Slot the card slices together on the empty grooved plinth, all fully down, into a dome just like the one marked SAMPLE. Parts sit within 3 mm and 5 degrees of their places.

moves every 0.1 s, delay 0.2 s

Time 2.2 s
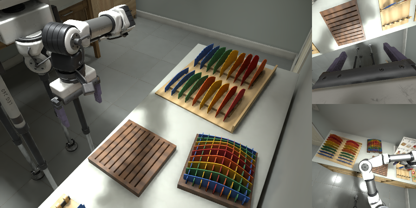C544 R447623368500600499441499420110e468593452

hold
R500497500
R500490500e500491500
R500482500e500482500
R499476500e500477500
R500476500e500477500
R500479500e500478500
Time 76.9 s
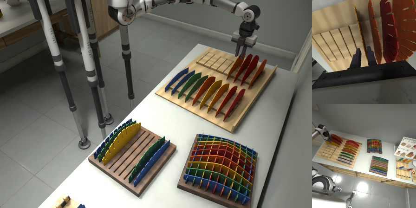C544 R610675523501600500579499439014e536611576

hold
hold
hold
R500493500
R500485500
R500474500
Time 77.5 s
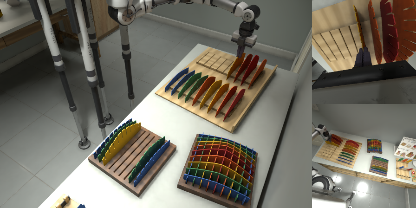C544 R610674523501600500579499439001e536611576

R499465498
R495456493
R488454485
R478464474
R470478465500499500500
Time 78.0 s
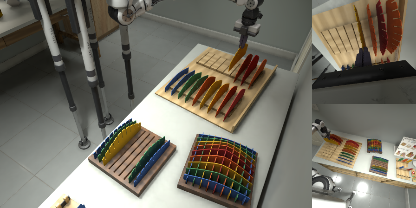C544 R607655520501600499579499439001e535601575

R466489459
R464495458
R464498457
R463498457
R463498457
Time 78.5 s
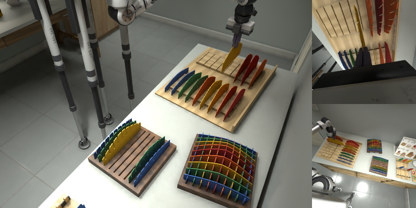C544 R590648499501600500580499440001e535595572

R464498457500499501500
R464498457
R464498457
R464498457
R464498457
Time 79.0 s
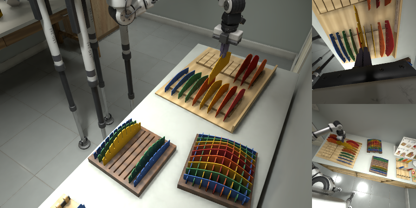C544 R571647476501600500580499440001e539592561

R464498457
R463498457
R464498457
R464498457500499500500
R464497457
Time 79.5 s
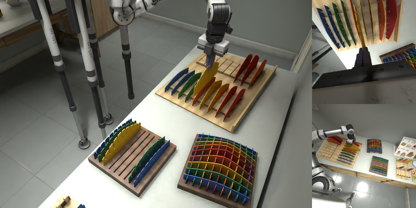C544 R551646453500600500580500440001e543589543

R464497457
R464498457
R464498457
R464498457499500500500
R463498457
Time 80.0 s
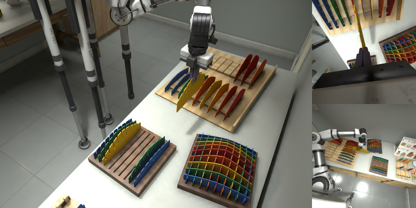C544 R532645430500600500581500441001e542587520

R463498457
R464498457499499500500
R464498457
R464498457
R464498457
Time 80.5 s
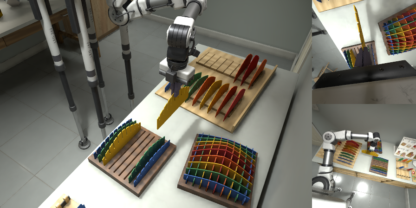C544 R513644407500600500581500442001e535587495

R464497457
R464498458
R466500460
R472505466
R479509474500499500500
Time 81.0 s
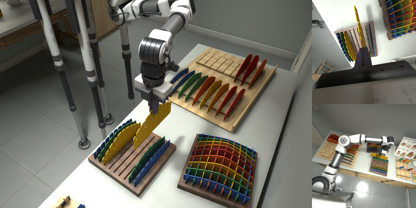C544 R494643384499600500581500442001e520589471

R487510485
R494509493
R499506498
hold
hold
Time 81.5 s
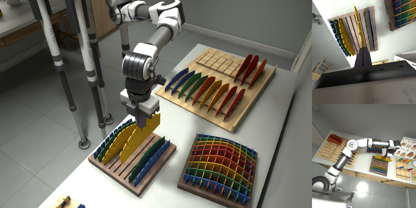C544 R488647377499600500582501443001e513593463

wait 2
R500505500
R500512500
R500524500
R500533500
R500537500
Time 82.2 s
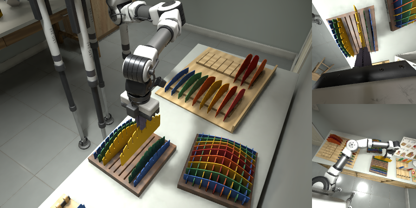C544 R488651377499600500582500443001e514595463

R500534500499501500500
R500526500
R500519501
R500513500
R500511500
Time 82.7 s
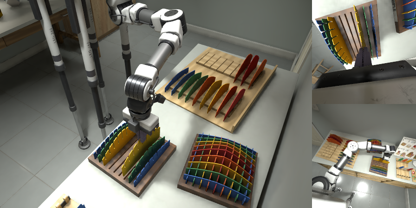C544 R488667377499600499582500442001e516603463

R500511500
R500511500
R500509500
R500507500
R500505500
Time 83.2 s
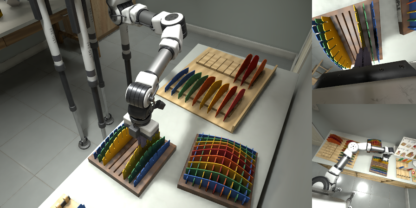C544 R488673377499600499582500442001e517605462

hold
hold
R500501499500500500510
R500501500500500500507
hold
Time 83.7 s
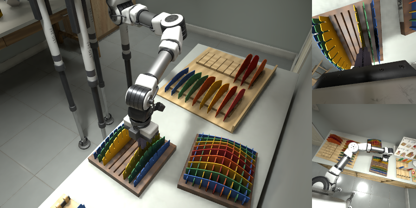C544 R488675377500600499582500442001e516606462

hold
hold
hold
hold
hold
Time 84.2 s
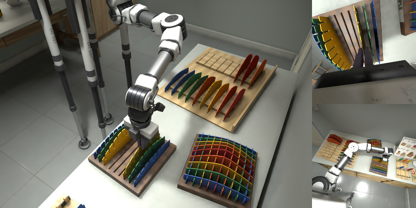C544 R488675377500600499582500442006e516606462

R500493499
R501485500
R505474504
R511468511500500500512
R522475523
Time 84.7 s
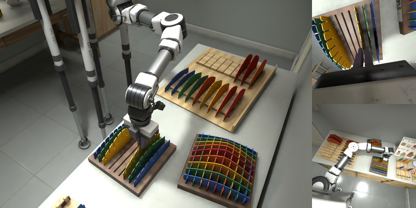C544 R488671377500600499582500442006e517603463

R532488535
R538497541
R539498542
R539499542
R539500541
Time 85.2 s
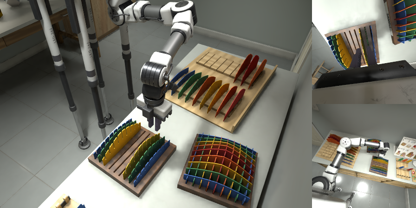C544 R502662392500600499582499442018e531597482

R539500541501501500500
R539499541
R539499542
R539500542
R539500541
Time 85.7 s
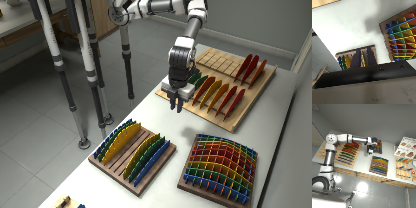C544 R523662414500600499581499441018e542594506

R539499541
R538499541
R538499542
R539499542
R539499541500501500500
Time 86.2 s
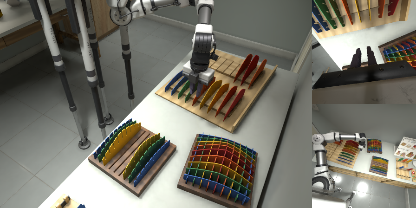C544 R543661437500600499581499441018e546594530

R539500541
R539500541
R539499541501500500500
R538499541
R538499541
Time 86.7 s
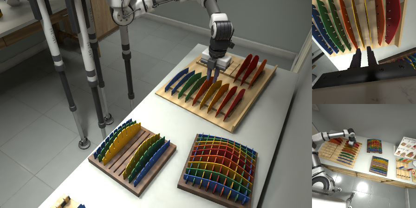C544 R564661459500600499580499441018e544596549

R539499541
R539499541
R539500542500501500500
R539500542
R539499541
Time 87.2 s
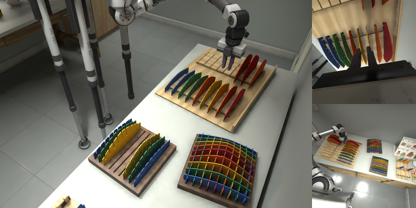C544 R585660481500600499580499440018e541598562

R538499541
R538500541
R538500540
R537501538
R531505532
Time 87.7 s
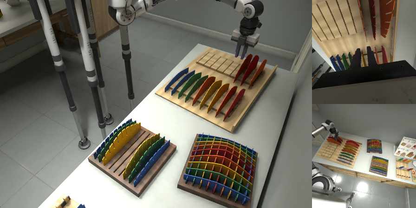C544 R605660503500600499580499440018e540601566

R523509525501501499500
R514511514
R507510506500500499500
R502506502
hold
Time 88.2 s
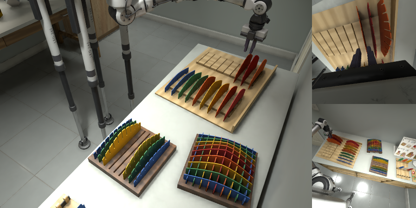C544 R617664516500600499579499439018e541605565

hold
hold
hold
R500503500
R500507500
R500512500
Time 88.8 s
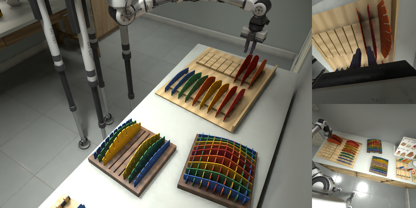C544 R618665517501600499580499439018e541605566

R500515500
R500512500
R500508500
hold
hold
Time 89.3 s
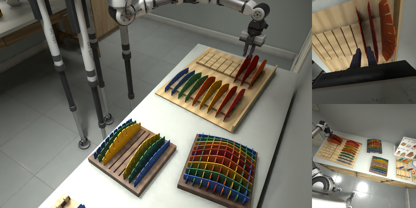C544 R618671517501600499580499439018e541608566

R500500500500500500482
hold
hold
hold
hold
hold
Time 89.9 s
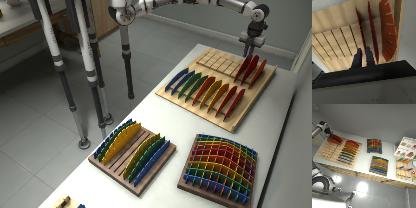C544 R618671517501600499580499439002e541608566

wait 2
R500493500
R500485500
R500473500
R499463499
R493455493
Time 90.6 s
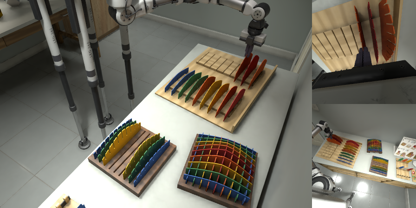C544 R618667517501600499580499439001e541605566

R485454486
R474464477
R464478469
R459489464
R458494462500499501500
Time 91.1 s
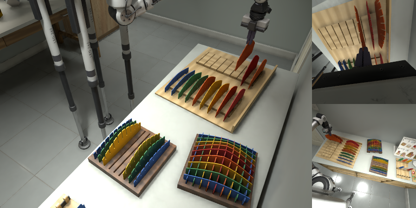C544 R609647509501600499579498439001e538594566

R457497462
R457497462e499489494
R457497462e499488492
R457497461
R456497461e505500487
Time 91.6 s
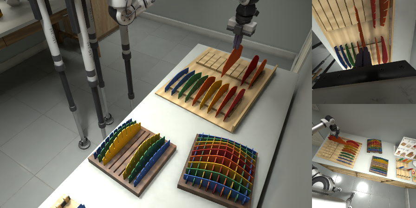C544 R587644489501600500580499440001e537588564

R457497462e509507484
R458497462500499500500e508503480
R458497462
R457496462
R457496462
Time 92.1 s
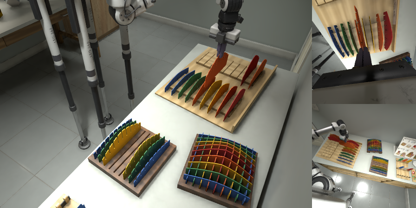C544 R564642469501600500581499441001e540588555

R457497462e509507468
R457497462e509510465
R458497462
R457496462
R457496462
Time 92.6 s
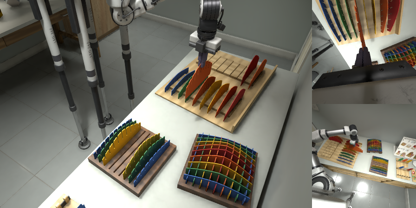C544 R542640449500600500581500441001e543588537

R457497462499499501500
R458497462e498508454
R458497462e496510452
R457497462500500500500e490503452
R457497462
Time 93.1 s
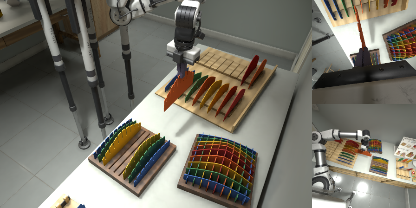C544 R519639428500600500581500442001e542588513

R457496462
R457497462
R457497462
R457497462499499500500
R458497463
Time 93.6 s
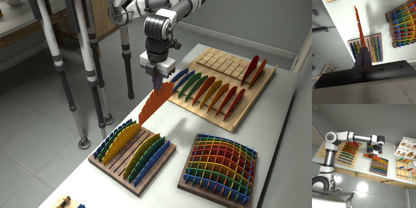C544 R496637408500600500581500442001e531586488

R460498464
R466503470
R473507476
R485510486
R493509493
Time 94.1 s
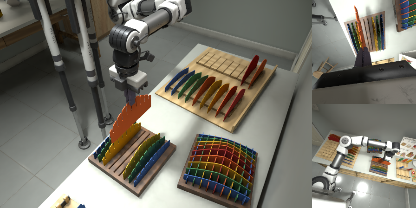C544 R476637390500600500582500442001e516588468

R499506498
hold
hold
hold
hold
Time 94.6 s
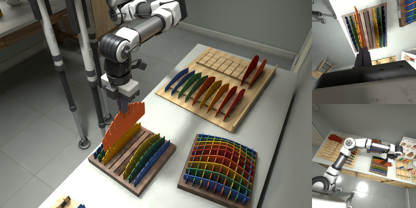C544 R473640387500600499582500442001e515589467

R500506500
R500514500
R500527500
R500537500
R500541501
R500539501
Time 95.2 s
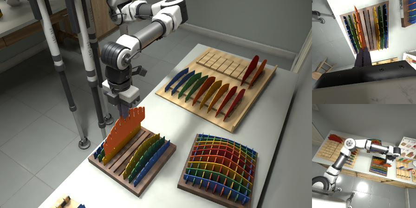C544 R473650387499600499582500442001e517594466

R500532501
R500524500
R500517500
R500513500
R500511500
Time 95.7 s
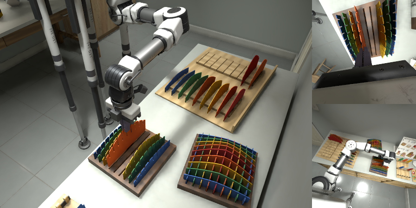C544 R473666387499600500582500443001e518601465

R500510500
R500510500
R500509500
hold
hold
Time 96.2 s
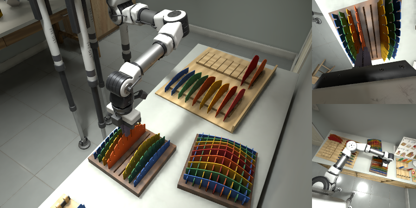C544 R473672387499600500582500442001e519604465

hold
R500501500500500501510
R500501500500500501507
hold
hold
hold
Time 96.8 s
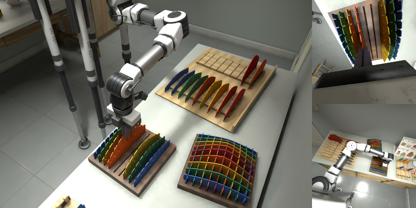C544 R473672387499600500582501442007e519604465

hold
hold
hold
hold
hold
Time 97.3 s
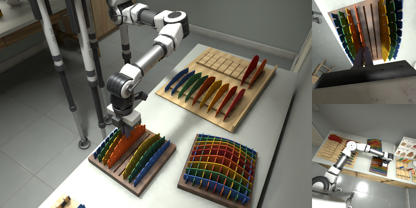C544 R473672387499600499582501442006e519604465

R500493500
R501485500
R505475503
R511469508500500500512
R525476518
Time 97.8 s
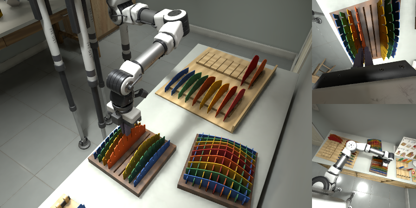C544 R473666387499600499582501442006e519601466

R537489527
R544497532
R545499533
R545500533
R545500533501501500500
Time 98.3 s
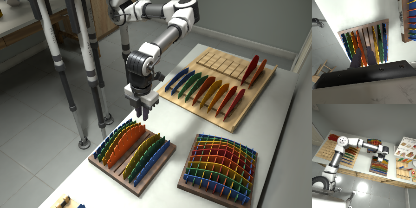C544 R492659401499600499582500442018e532596483

R546500533
R545501532
R545501532
R545500533
R545500533
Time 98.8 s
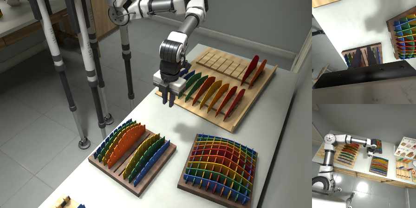C544 R516660419499600499581500442018e542596506

R545500533
R545500532
R545500532
R545501533500501499500
R545501533
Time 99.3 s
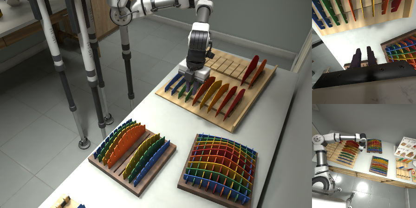C544 R540659436499600499581500442018e546597527

R545500533
R545500533
R545500533
R546500532
R545500532
